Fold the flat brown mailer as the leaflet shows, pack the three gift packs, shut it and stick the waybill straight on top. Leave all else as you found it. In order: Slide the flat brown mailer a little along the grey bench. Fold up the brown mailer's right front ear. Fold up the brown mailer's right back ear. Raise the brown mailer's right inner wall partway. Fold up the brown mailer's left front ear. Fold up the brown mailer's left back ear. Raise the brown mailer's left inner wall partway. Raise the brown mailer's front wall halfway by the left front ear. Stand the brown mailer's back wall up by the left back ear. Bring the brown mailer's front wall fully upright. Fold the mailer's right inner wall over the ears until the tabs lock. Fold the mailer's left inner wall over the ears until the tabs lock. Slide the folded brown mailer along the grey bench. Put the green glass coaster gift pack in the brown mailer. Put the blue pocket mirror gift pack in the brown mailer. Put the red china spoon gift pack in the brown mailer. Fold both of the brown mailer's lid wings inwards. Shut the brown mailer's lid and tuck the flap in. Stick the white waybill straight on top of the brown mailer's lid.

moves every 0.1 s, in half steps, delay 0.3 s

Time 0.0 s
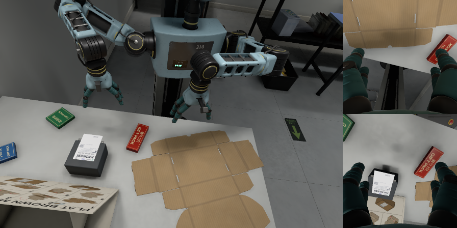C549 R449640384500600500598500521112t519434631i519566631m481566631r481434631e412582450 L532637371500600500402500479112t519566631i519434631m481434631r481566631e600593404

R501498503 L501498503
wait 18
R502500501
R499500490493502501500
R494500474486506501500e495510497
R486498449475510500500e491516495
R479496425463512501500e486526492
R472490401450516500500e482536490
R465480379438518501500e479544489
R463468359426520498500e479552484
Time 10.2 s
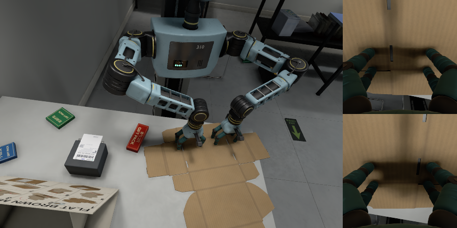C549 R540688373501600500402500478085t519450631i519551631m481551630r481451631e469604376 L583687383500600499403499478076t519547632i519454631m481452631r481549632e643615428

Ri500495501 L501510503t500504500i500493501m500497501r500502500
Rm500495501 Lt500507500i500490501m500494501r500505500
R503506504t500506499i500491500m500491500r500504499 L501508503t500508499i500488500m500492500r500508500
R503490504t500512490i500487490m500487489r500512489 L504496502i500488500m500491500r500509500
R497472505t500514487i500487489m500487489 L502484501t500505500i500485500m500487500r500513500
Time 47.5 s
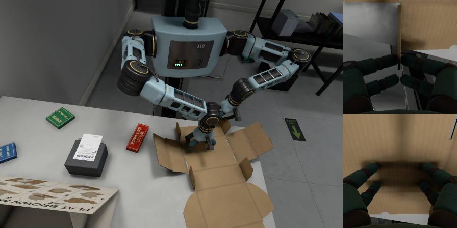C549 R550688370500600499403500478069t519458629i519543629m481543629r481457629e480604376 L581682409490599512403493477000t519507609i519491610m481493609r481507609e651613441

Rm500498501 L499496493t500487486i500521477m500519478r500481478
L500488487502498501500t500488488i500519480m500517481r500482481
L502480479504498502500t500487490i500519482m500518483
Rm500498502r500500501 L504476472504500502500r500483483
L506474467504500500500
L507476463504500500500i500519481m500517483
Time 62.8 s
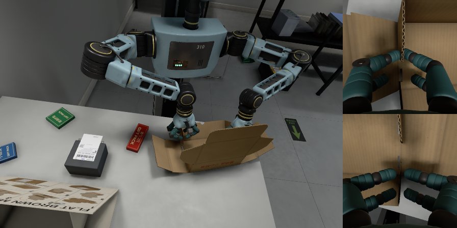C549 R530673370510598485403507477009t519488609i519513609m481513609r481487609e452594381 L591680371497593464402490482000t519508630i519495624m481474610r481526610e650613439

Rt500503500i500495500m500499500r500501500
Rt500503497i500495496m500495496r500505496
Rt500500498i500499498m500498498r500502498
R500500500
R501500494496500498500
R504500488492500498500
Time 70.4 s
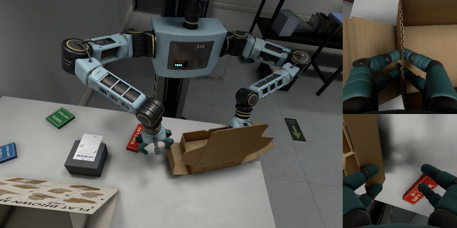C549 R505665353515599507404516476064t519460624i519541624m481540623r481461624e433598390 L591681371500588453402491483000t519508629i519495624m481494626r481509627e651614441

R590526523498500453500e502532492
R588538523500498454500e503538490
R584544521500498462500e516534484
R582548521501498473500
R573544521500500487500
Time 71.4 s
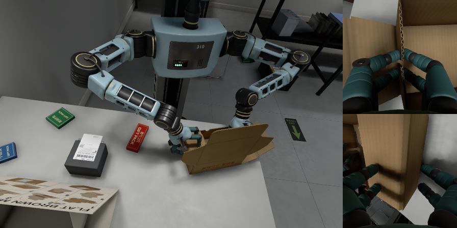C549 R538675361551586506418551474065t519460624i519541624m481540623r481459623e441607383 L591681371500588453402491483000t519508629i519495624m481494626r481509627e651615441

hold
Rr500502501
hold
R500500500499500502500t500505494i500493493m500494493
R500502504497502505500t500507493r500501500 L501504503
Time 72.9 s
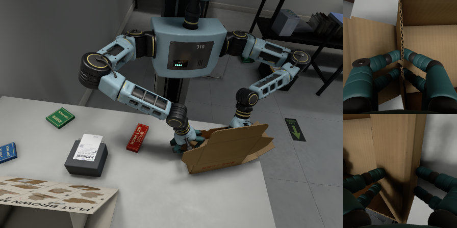C549 R538681362536593501410535474042t519473612i519530614m481530614r481460624e448603380 L591681371500588453402491483000t519508630i519495624m481494626r481509627e651614441

R496522498495502522500t500502499
R496522498494502524500t500504497i500496498m500496498r500505495e548486492
R495522497494502524500t500505497i500495497m500495497r500508493
R494520499494502524500t500504497i500495497m500495497r500510492
R492516498494502524500t500505497i500494496m500494496r500511490
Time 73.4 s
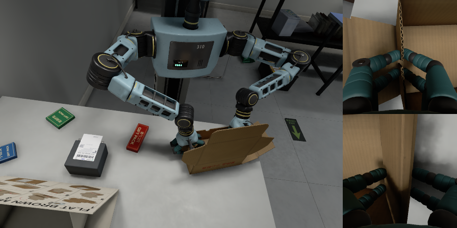C549 R537686362519598496405518474031t519476610i519523610m481523610r481469620e458601378 L591681371500588453402491483000t519508630i519495624m481494626r481509627e651614441

R492512498t500505498i500494497m500494497r500509491
R492508498i500494498m500494498
R494504499499500497500t500507498i500492498m500492498r500505494
R493502501501500489500i500492498m500492498r500504496
R493500501504498484500t500507498i500493498m500493498r500505496
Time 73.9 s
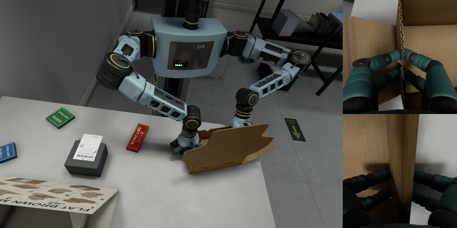C549 R535689361506600493403504475019t519482607i519517606m481517606r481481609e465599377 L591681371500588453402491483000t519508630i519495624m481494626r481509627e651614441

R491498500505498482500t500507497i500493498m500494498
R491498500505498482500t500507496m500494499
R491498500503500481500t500508495m500495498r500505497
R492498498t500508494i500495498m500495498
R492500498
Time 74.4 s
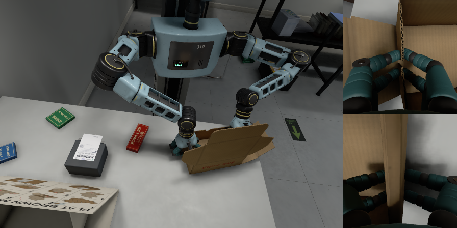C549 R534689361515599495404513474011t519484608i519512605m481511605r481483607e459601378 L591681371500588453402491483000t519508630i519495624m481494626r481509627e651614441

R494500499500500500500t500509493i500494497m500495498r500506497
R496500500499502506500
R496502500498502512500t500510492i500494497m500494498r500507496
R497504501495502518500
R497508501495502522500
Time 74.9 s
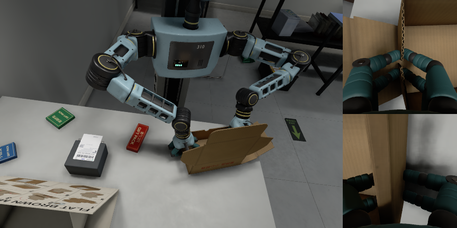C549 R533689361519598496405517473009t519485608i519510605m481510605r481484607e456602378 L591681371500588453402491483000t519508630i519495624m481494626r481509627e651614441

R497510501494504524500t500509491i500494497m500494497r500506496
R497510501494504524500
R497512501493504521500t500509492i500493497m500494497r500505498
R500510500494502515500m500494497
R502510501497502510500t500509491
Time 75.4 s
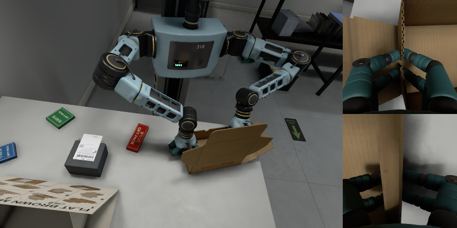C549 R532690360504600493403502474004t519488606i519508603m481508603r481487605e463600377 L591681371500588453402491483000t519508630i519495624m481494626r481509627e651614441

Ri500493497m500493497r500505499
Rt500509490i500492496r500505498
Ri500492495m500492496r500506498
hold
R502510501t500510489i500491495m500491495
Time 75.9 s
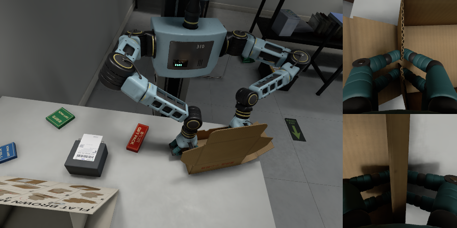C549 R532690360498600491403496475003t519489606i519508604m481508603r481488605e467599377 L591681371500588453402491483000t519508630i519495624m481494626r481509627e651615441

hold
Ri500492495m500492495r500505498
R500510504499502497500t500507491i500495498m500496498r500501501 L502502501t500492496i500509495m500504498r500495498
R499510506502502492500t500505494i500500502m500500502r500496504
R499512506t500504495i500502503m500502503r500493505
R497516505t500502497i500503503m500503503r500492504 Lm500504499
R497518505t500500498i500504503m500504503r500498498 Lt500492497
R496522503t500501499i500501502m500501502r500502497
R496524503t500503499i500499501m500499501
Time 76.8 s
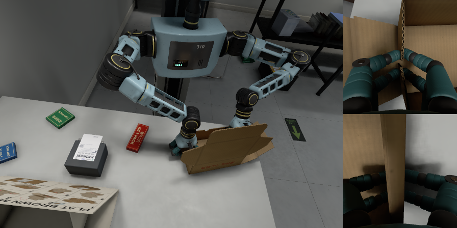C549 R532690360502600492403500475006t519488606i519510606m481510606r481483609e465600377 L591681371500588453402491483000t519508630i519495624m481494625r481509627e651614441

R496524503t500502501i500497499m500497499r500502499
R496524503
Rr500499500
R496524503t500501501m500499500r500499501
Ri500499500
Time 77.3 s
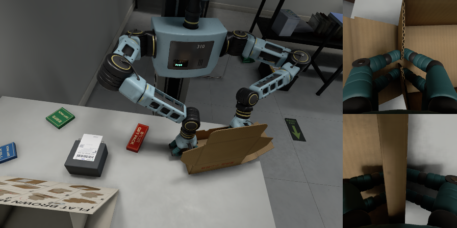C549 R532691361502600493403500476006t519488607i519511607m481511607r481484606e465601377 L591681371500588453402491483000t519509630i519495624m481494626r481509627e651614441

Rr500499501
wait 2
R495520502i500500499 Lt500512500i500484504m500480504r500517503
R495516502t500500499i500500499m500500499 Lt500510498i500496500m500498499r500498497
R496512500t500498500i500502500m500502500r500498500 L498500499t500499494i500511492m500514490r500482488
R497508501t500495500i500504500m500505500r500496500 L498496499t500493494i500517489m500522487r500476486
R497502501t500488501i500513501m500513501r500492503 L497492501t500493495i500513490m500515489r500485489
R496500503t500478509i500523510m500523510r500479517 L497490501t500526498i500461503m500461498r500538498
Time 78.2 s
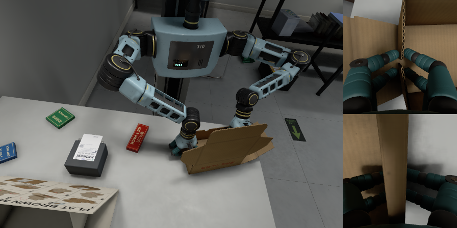C549 R532691361502600493403500476007t519488608i519511607m481511607r481483607e465601377 L591681371500588453402491483012t519517629i519489625m481487627r481514627e651615441

R496496503t500480514i500521514m500520514r500483520 L499488502t499531497i500454502m500455496r500544496
R499492502i500519514m500519514r500485512 L499484502t499533496i500453500m500454495r500545495
R499494502t500492508r500486507 L499478502t500512498i500481499m500484498r500516498
R500496500t500496503r500483504 L500470500503498499500t500501500i500498500m500501501r500499501
R500494500r500482503 L500448504514498499500t500496501i500505501m500503501r500496501
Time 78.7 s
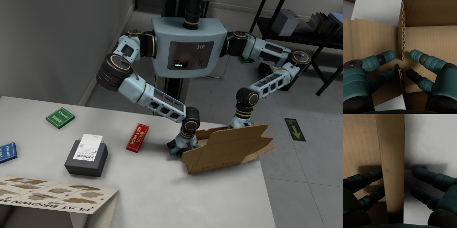C549 R532690361502600493403500476050t519466619i519532617m481531618r481473620e464600377 L591680371500588453402491483052t519536624i519468624m481464624r481536624e651614441

R501492503499500502500r500483502 L501422512528496499500t500497501m500504501r500496501
R501492503501500503500r500487501 L499402518551492498500
R501492503503500504500r500496500 L505398528568490500500
R500492500504500505500r500505499 L540418535564492500500
R500494500506500506500r500508499 L583448540548496503500e509480525
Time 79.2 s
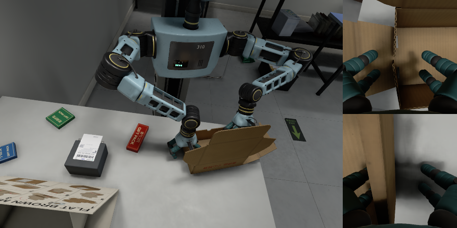C549 R532688361502600492403500476064t519460623i519540623m481540624r481455625e464599377 L591670372501592461402493480065t518540623i519459623m481459623r481541623e650609439

R501494503506500506500e516494500 L620474542532500504500
R503492504506500506500e516494500 L641490542523500503500
R501492503505500507500e514500499 L648496541519500503500
R500494500506500506500r500501500e513504498 L649500540516500504500
R499504502 L643508539514500503500
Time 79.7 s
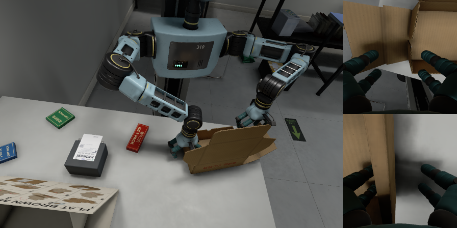C549 R532687360499600496403498476064t519460623i519540623m481540624r481458624e465599377 L602658378502600493403500475064t518540623i519459623m481460623r481540623e650605441

R499514502 L630522536514500503500
R499520502 L590550526509500505500
R497520501 L544574515503498506500
R497516501 L496572503501498507500
R497514501 L463554493498498508500
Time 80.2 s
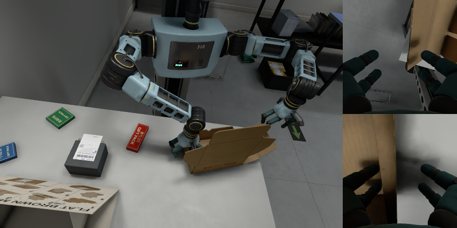C549 R533687361495600499403495475064t519460623i519540623m481540624r481459624e468599377 L633660386497600505403499476064t518540623i519460623m481460623r481540623e655609458

R496512500499500502500 L435522485498500508500
R496512500t500499501 L416498479495500509500
Rt500498501 L408474477492500511500r500503501
L408462477488500514500r500504501
L406462476482500520500
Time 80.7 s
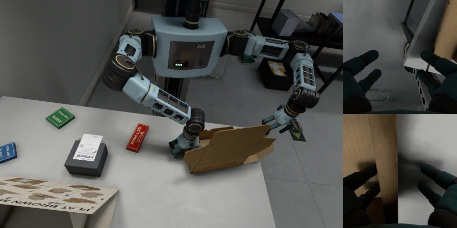C549 R533689361496600499403496475063t519461623i519540623m481540624r481461623e468600377 L630670386491600505403493475063t518539623i519460623m481460623r481538623e655611455

Rt500498501 L405470478479498525500
L403488477478500532500e499502497
Rr500500502 L403508477477500538500e500508500
Rt500497502 L406526476476502540500e500512500
L409538476478502540500
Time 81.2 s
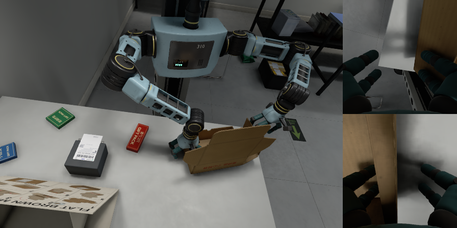C549 R533689361497600499403497475063t519461623i519540623m481540624r481460623e467600377 L611664381479598495405479476064t518540623i519460623m481460623r481541624e655610453

L412546477481502535500
L417550478486500526500
L425546480492500514500
L436538484496500503500
L457526491
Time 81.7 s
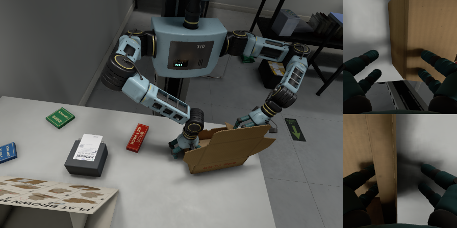C549 R533689361497600499403497475063t519461624i519540623m481540624r481460624e467600377 L592669376455588482414453482064t518540623i519460623m481460623r481540623e654613451

Rt500496500 L478514495
Lm500503501r500499500
Rr500499501 L488506498500500500500i500505500m500505501
Li500506501m500506501
Rr500498501 Li500507501m500507501r500498500
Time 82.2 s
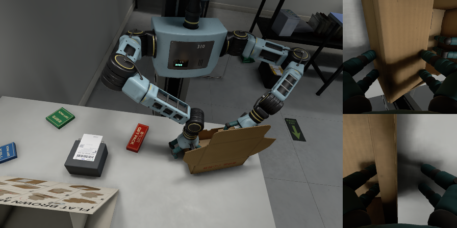C549 R533689361497600499403497475063t519461624i519540623m481540624r481461624e467600377 L584675373453586480415450483068t518540623i519456623m481456623r481542624e652615445

Rr500497501 Li500507501m500508501
Rr500496501 Li500508501m500508501
Rr500495502 Lm500508501
Rr500494502 Lr500497500
Rt500499501 Li500506500m500507500r500496500
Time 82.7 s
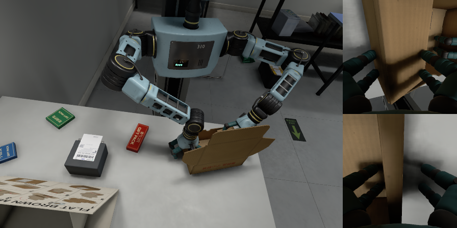C549 R533689361497600499403497475065t519459623i519540623m481540624r481463623e467600377 L583675373454587480415451483066t518540623i519457623m481457623r481542623e652615445

Rr500493502 Lm500507500
Rt500500501
Rt500500501r500493501 Lr500495500
Rt500500501r500493501
Rt500500501
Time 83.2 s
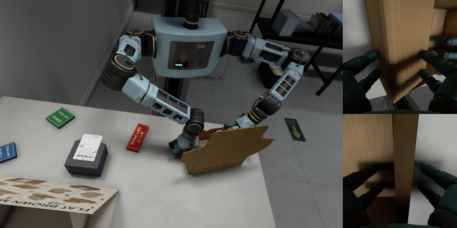C549 R533689361497600499403497475066t519458624i519540623m481540624r481462623e467600377 L583675373454586480415450483063t518540623i519461624m481460624r481542624e652615445

Rt500500501r500495501 Lm500505499r500495500
Li500503500m500504499
Rr500497501
Rr500498501 Li500502500
Rr500499501 Lm500503500
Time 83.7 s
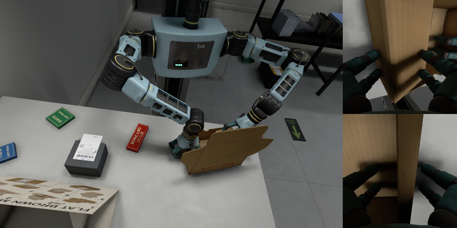C549 R533689361497600499403497475064t519460624i519540623m481540624r481457624e467600377 L583676373453586480415450483062t518540623i519462624m481462624r481540624e652615445

Rr500500501 Lm500502500
Rr500501501 Lt500499498i500501500m500501500r500497500
Rt500499500 L498500499502500496500t500493493i500499500m500499500r500499500
Rr500502501 L498502499502500492500r500501500
Rr500503501 L496510498502500488500t500493494i500499500m500499500
L496518498504500484500t500494494i500499500
Rr500504501 L496524498504498480500t500495495
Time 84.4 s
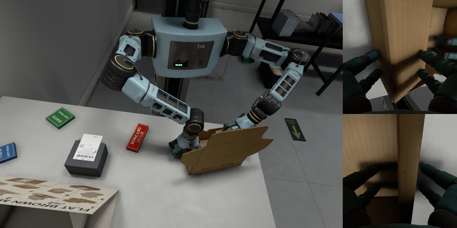C549 R533689361497600499403497475064t519460624i519540623m481540624r481457624e467600377 L582676373454587481414451483057t518534618i519461624m481461624r481540624e652615444

L498526499505498478500t500496496r500499500
Rt500499500r500505501 L500524500505498478500t500497497
L501522498505498478500t500499500i500502500m500502500r500496500
Rr500506501 L503522499505498478500t500498500i500508499m500508499r500490499
Rr500507501 L503522499506498476500t500497499i500509496m500509496r500490496
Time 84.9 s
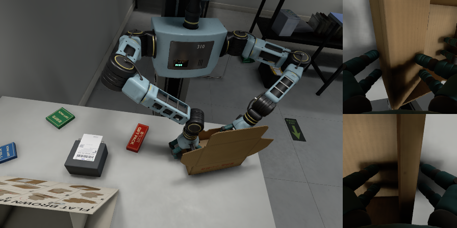C549 R533689361497600499403497475064t519460623i519540623m481540624r481457624e467600377 L582680373466592483409463481051t519527611i519460624m481461624r481541624e650614439

L504520500506498476500r500493496
Rr500507501 L504520500504498475500e478490465
Rr500508501 L504520500504498475500i500502497m500502497r500496497e478490465
L506522501506498476500t500498498i500505495m500504495r500495495e480492469
Rr500509501 L508520502506498476500m500504495e477496467
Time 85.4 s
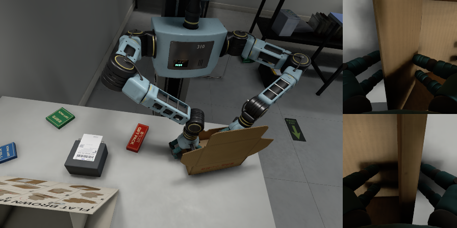C549 R533689361497600499403497475064t519461623i519540623m481540624r481457623e467600377 L583684373479597486405477479040t518524610i519468621m481468621r481533621e647614434

Rt500498501 L506518501506498476500i500504496m500504496e475494466
Rr500510501 L506514501503498481500t500499499i500503496m500503496r500496496
L508510502t500499500m500503497r500496497
Rr500511501 L508506502500500500500i500502498
L508502502498500508500t500498500i500502498m500502498r500497498
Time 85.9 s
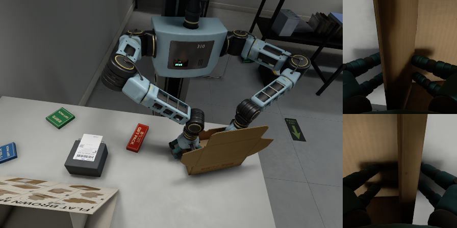C549 R533689361497600499403497476063t519461623i519540623m481540624r481458624e468600377 L585688373497599490403495477032t518522608i519474615m481474615r481528615e642612427

Rr500512500 L508500502497502514500i500503498m500502498r500496497
L508500502495502518500t500497499i500503498m500503498r500495497
L510500503495502518500t500495498i500504498m500504498r500495497
Rr500510500 L510498503495500518500t500491497i500505496m500505496r500493495
L510498503497500514500t500490497i500505496m500505496r500492495
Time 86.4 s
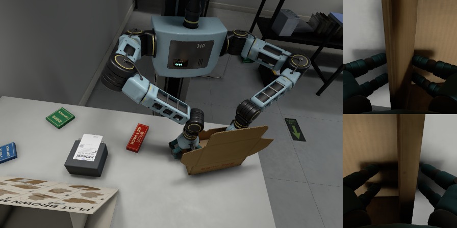C549 R533689361497600499403497476064t519460624i519540623m481540624r481460624e468600377 L586689373493599489403490477029t518523608i519477612m481477611r481526613e644613429

L510498503499500511500t500490496i500505496m500505496r500492495
Rr500505500 L510500503500500504500t500490495i500504496
Rt500503501r500503501 L508500502501500498500m500503497
Rr500501501 L506500501503498490500t500489494i500505496m500505496r500495497
Rt500505500r500499501 L504502500504498484500t500489494i500506496m500506496r500495498
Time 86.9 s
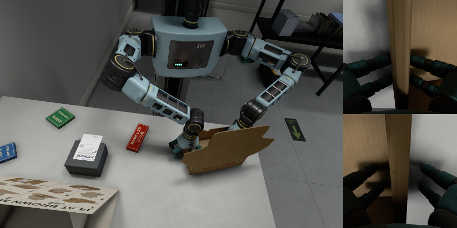C549 R533689361497600499403497475068t519456624i519540623m481540624r481466623e468600377 L587689374485598487404482478020t519518608i519482608m481482607r481520609e647614433

Rt500506500r500497501 L502504501504498480500i500507496m500507496
Rr500496501 L502506501505496478500t500490494i500508496m500508496r500496500
Rt500505500r500494501 L500508500504496475500t500490494i500509496m500508496
Rr500493501 L498510499504496475500t500490494i500509496m500508496r500491494
Rr500491501 L496508498504496480500t500490494i500509496m500508496r500491493
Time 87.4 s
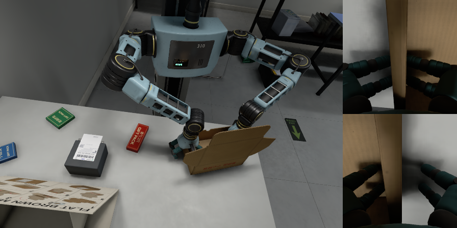C549 R533689361497600499403497475065t519459623i519540623m481540624r481467623e468600377 L589690374495599490403493477011t519512607i519485606m481485605r481515607e644613430

Rt500502501r500490501 Lt500491494i500509495m500508495r500491493
Rr500490501 L496506500500498491500t500491494i500509495m500509495r500494496
Rr500489501 Lt500491493i500510494m500509494
Rt500500501 Lt500491493i500510493m500510493r500494496
Rr500491502
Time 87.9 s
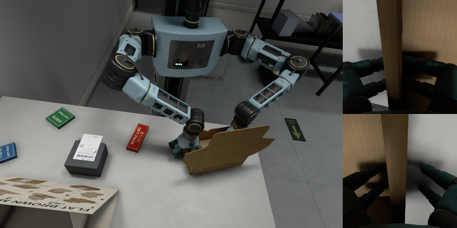C549 R533689361497600499403497475062t519462623i519540623m481540624r481464623e468600377 L589690374506600493403504476003t519507606i519488606m481488605r481509604e641612425

Rr500491502 Lt500490492i500512492m500511492r500493495
Rt500499502
Lr500493494
L499506502498498504500
Rt500499501 L500506504498498508500t500492494i500508495m500508495r500497497
L502508505497498510500t500494495i500505497m500505497r500499499
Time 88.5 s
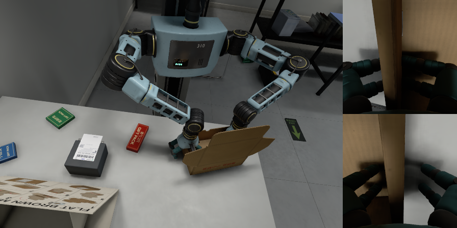C549 R533689361497600499403497475063t519461624i519540623m481540624r481460624e468600377 L589690374507600493403505476003t519507606i519488606m481488605r481508604e641612425

Rr500494501 L502512505t500495496i500503499m500503499r500501500
Rr500495501 L502516505t500496497i500501500m500501500r500502501
Rr500496501 L502520505t500497498i500500501m500500501r500503502
L502524505t500497499
Rt501500500r500497501 L503526504t500499501i500501500r500503502
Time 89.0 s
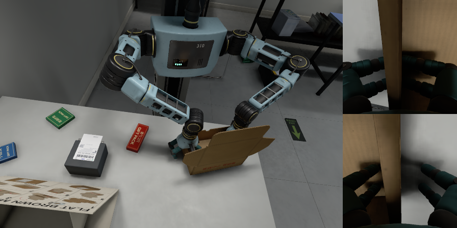C549 R532689361497600499403497475064t519460624i519540623m481540624r481458624e467600377 L589690374503600492403501476004t519507606i519487606m481487606r481509605e642612427

L503528504m500501500
Rr500498501 Li500501500r500502501
Rt499500500
Rt499500500r500500501 Lm500501500
Rr500501501 L504524505i500501500
